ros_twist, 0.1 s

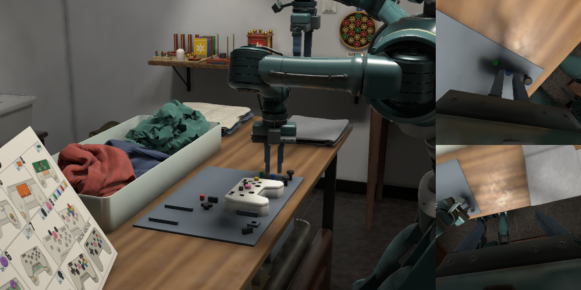R 378 -261 1130, 0 0 -100, 0 -100 0, 110. L 387 -28 868, 0 0 -100, -96 -27 0, 19. Base. Camera -34 1413 1381, 36 -89 -29, -93 -37 -1

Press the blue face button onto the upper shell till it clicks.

right_twist: {linear: {x: 0.000, y: 0.000, z: 0.000}, angular: {x: 0.00, y: 0.00, z: 0.00}}
right_gripper: {position: 0.110}
left_twist: {linear: {x: -0.001, y: -0.006, z: -0.034}, angular: {x: 0.00, y: 0.00, z: 0.00}}
left_gripper: {position: 0.019}
cmd_vel: {linear: {x: 0.000, y: 0.000}, angular: {z: 0.00}}
